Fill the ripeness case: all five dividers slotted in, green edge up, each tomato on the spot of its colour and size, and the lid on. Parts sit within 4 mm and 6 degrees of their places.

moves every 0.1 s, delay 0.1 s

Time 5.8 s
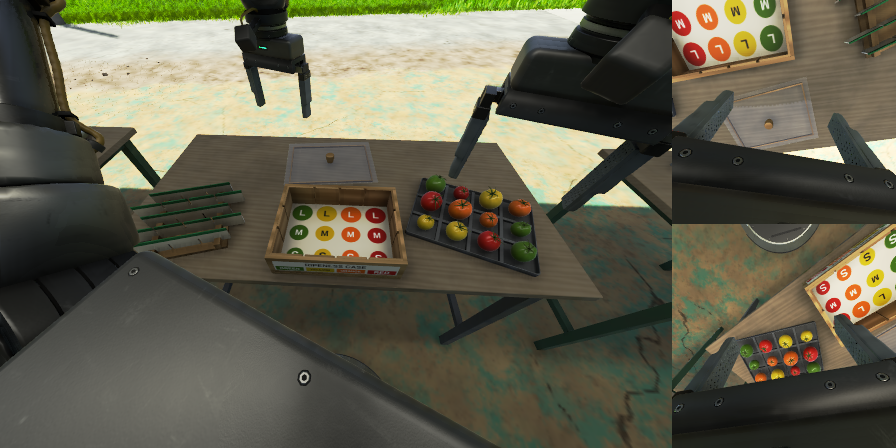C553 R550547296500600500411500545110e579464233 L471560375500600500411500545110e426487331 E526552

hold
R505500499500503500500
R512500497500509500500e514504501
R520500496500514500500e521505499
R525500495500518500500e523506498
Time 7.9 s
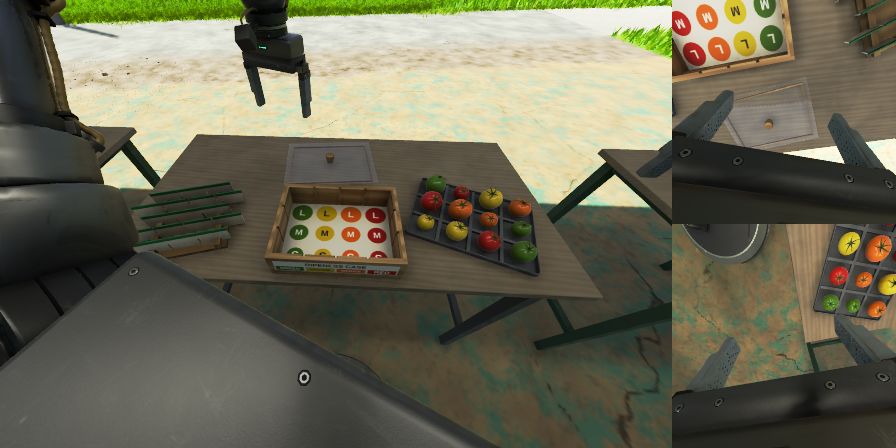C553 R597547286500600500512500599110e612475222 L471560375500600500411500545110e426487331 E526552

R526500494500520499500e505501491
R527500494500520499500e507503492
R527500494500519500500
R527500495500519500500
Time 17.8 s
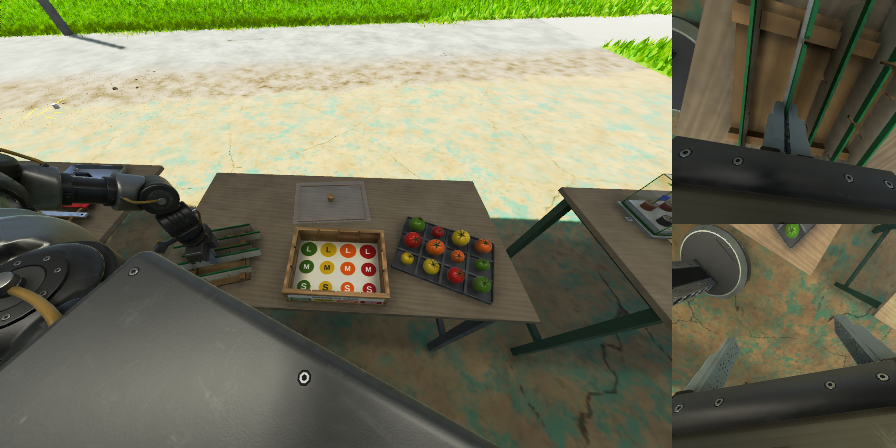C553 R627547279500600500578500562110e618479216 L399665340500600500478500597003e361557311 E526552

L526458501500504500500
L541472503499504500500
L553485505499504500500
L559495505499505500500
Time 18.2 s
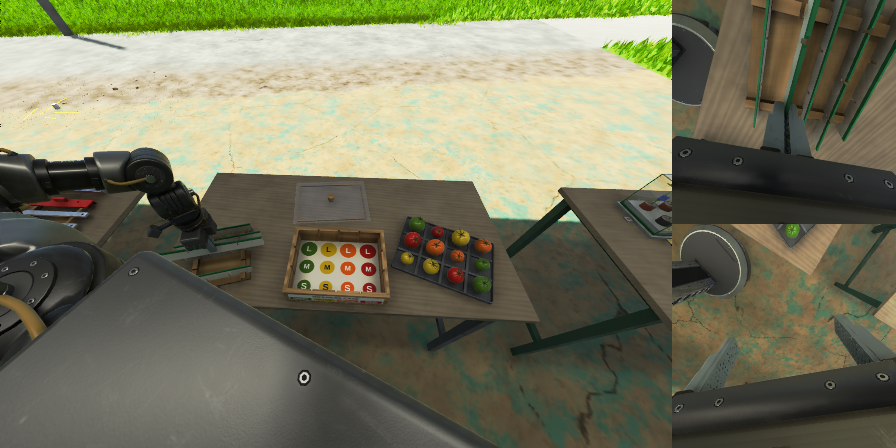C553 R627546279500600500578500562110e619479217 L408649341500600501481499598003e361555312 E526552

L559499504500505500500
L559500504500504500500
L559500504500504499500e551496548
L558500504500505499500
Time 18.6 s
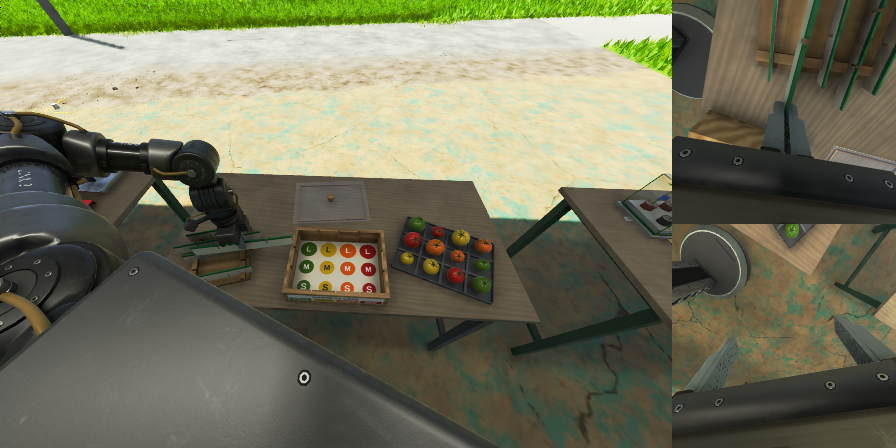C553 R627547279500600500578500562110e618479216 L434648342499600500488500599003e383554337 E526552

L559499504500505500500
L559500504500504500500
L559500504500504500500
L558500504500504499500
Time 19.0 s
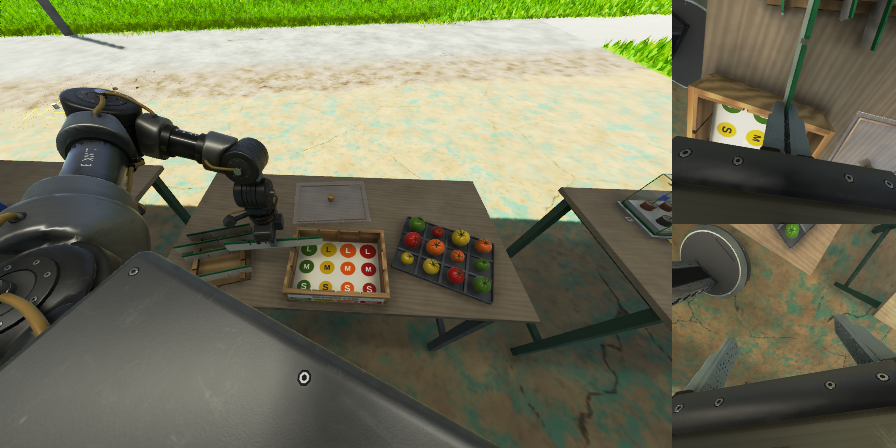C553 R627546279500600500578500562110e618479216 L455648344500600500494500600003e401553348 E526552

L558500504500505499500
L558500504500505499500e558500515
L557502503500504500500e560499512
Re500500500 L555503504500504500500
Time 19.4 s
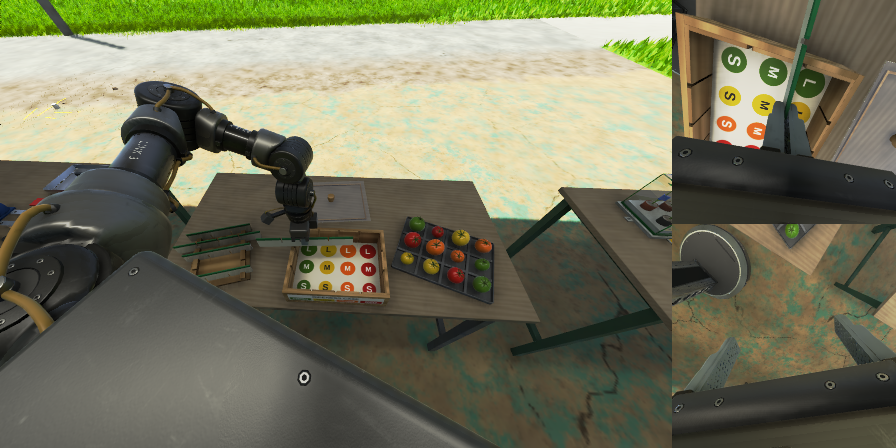C553 R627547279500600500578500562110e618479216 L482648345500600500501500600003e431554357 E526552

L550505504500504500500
L539505503500503499500
L525507501500502500500
L512503501
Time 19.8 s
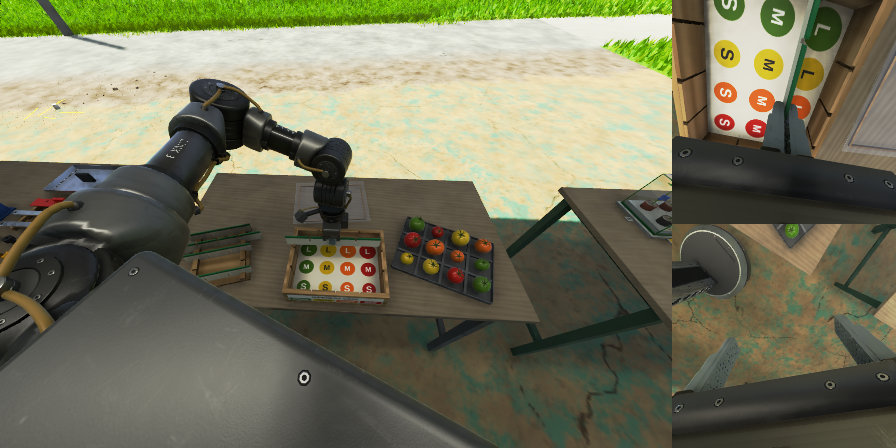C553 R627547279500600500578500562110e618479216 L500650346500600500505500600003e447556358 E526552

hold
hold
hold
hold
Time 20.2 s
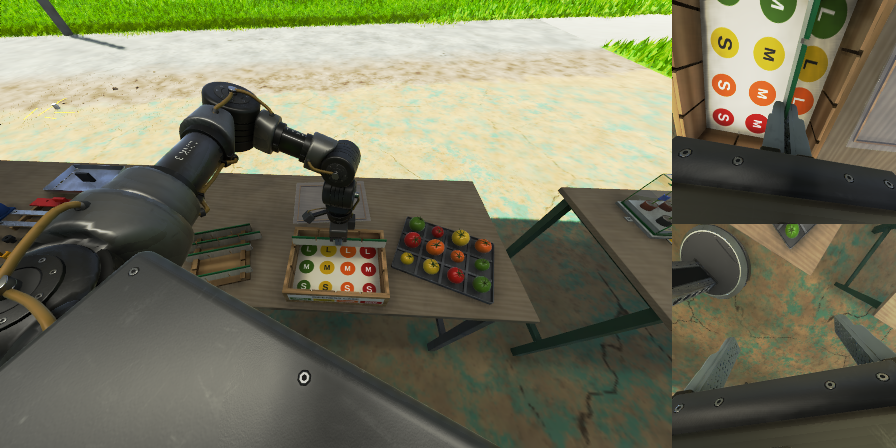C553 R627547279500600500578500562110e618479216 L502651346500600500506500600003e449556358 E526552

L499503500
L499507501
L498510501
L498511500500501499500
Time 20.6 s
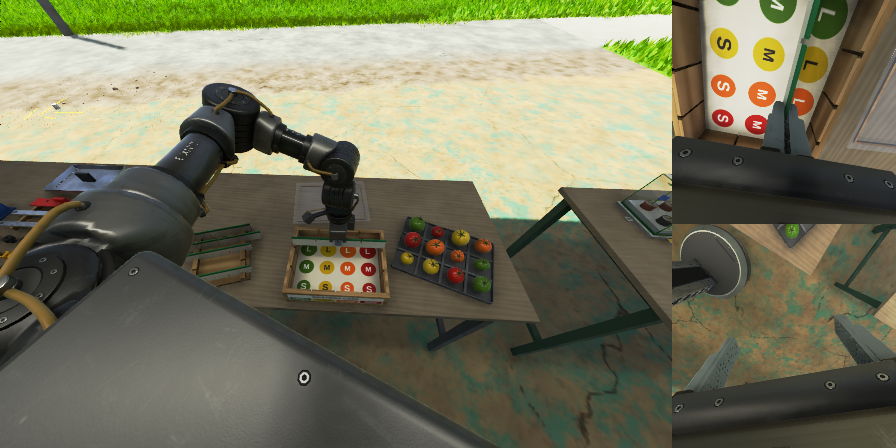C553 R627547279500600500578500562110e618479216 L502653347500600500506500600003e448558358 E526552

L498512500
L499512500
L500513500
L500515500
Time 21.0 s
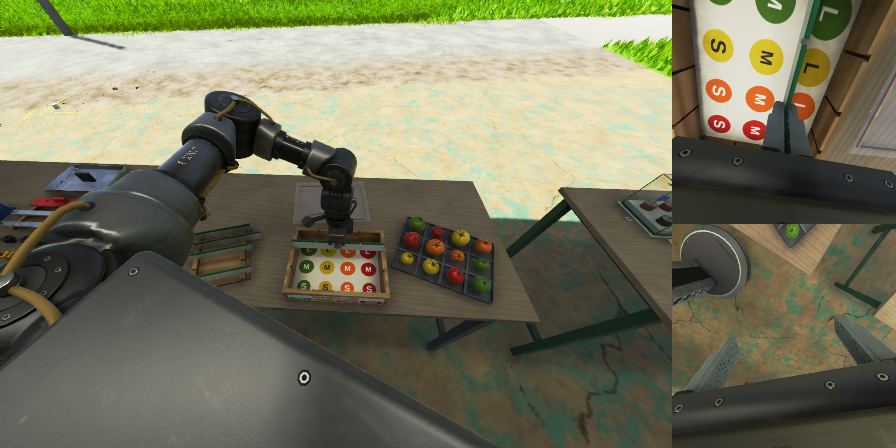C553 R627547279500600500578500562110e618479216 L501657347501600500507500600003e448560357 E526552

L500520500
L500523500
L500524500
L500523500
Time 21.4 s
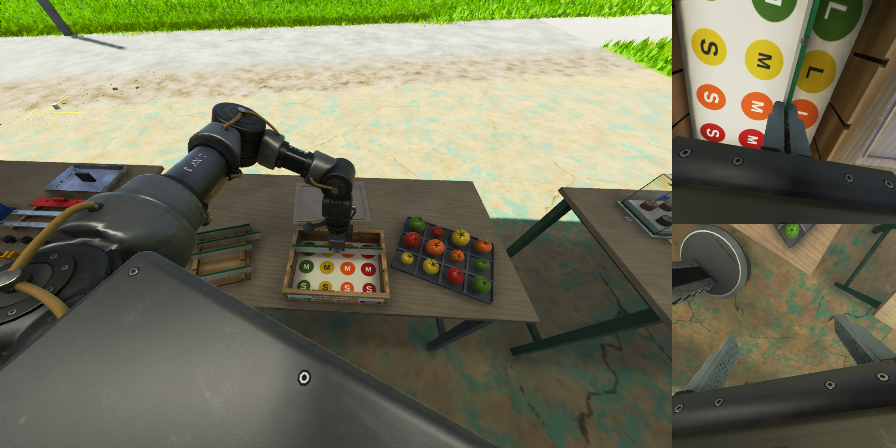C553 R627547279500600500578500562110e618479216 L501666347500600500507500600003e449568356 E526552

L500520500
L500515499
L500508499
L500503500
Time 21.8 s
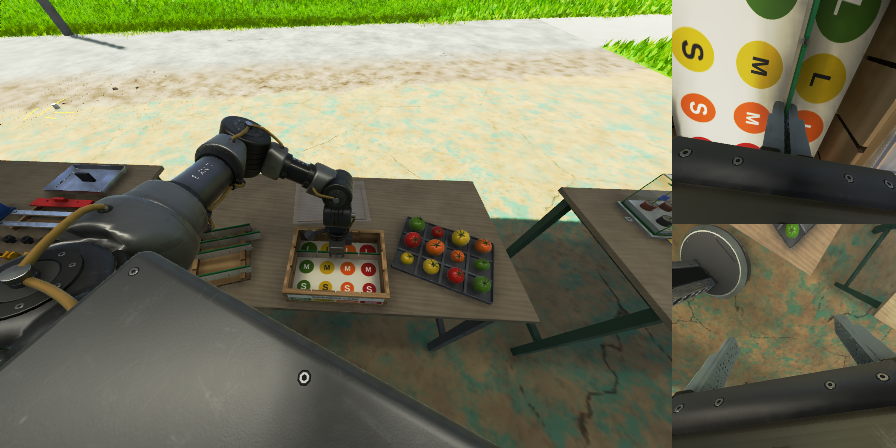C553 R627547279500600500578500562110e618479216 L501673347500600500507500600003e450572355 E526552

hold
hold
L500501500500500500523
hold
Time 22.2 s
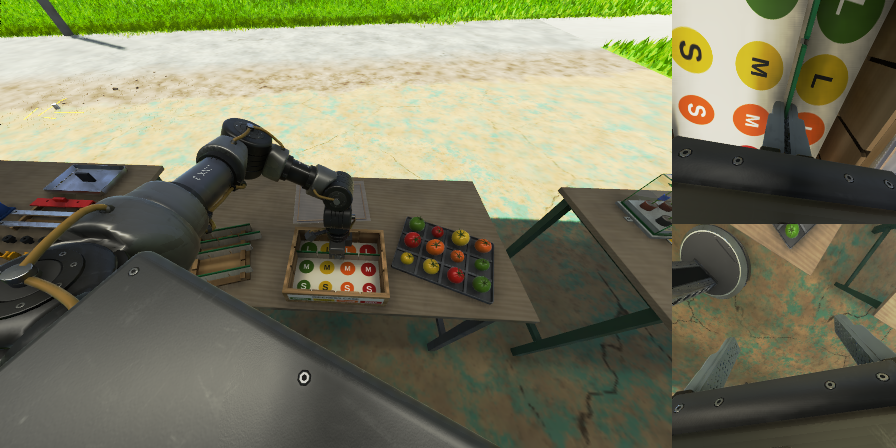C553 R627547279500600500578500562110e618479216 L501673347500600500507500600003e450572356 E526552

hold
hold
hold
hold
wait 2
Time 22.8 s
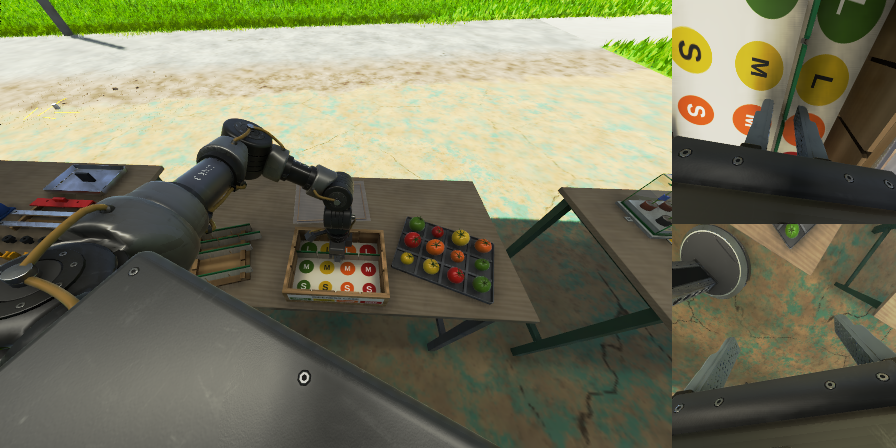C553 R627547279500600500578500562110e618479216 L501674347500600500507500600026e450572355 E526552

L500494500
L500488500
L500480500
L498473499e496479504
L494462501500498500500
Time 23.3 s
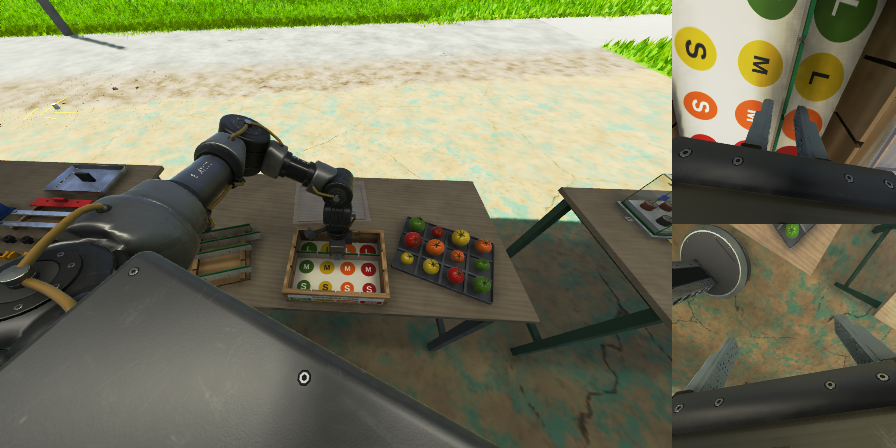C553 R627547279500600500578500562110e618479216 L501669347500600500507500600026e449570356 E526552

L486455502500497500500
L471460504500496500500
L456472505500496500510
L447486506500496500500
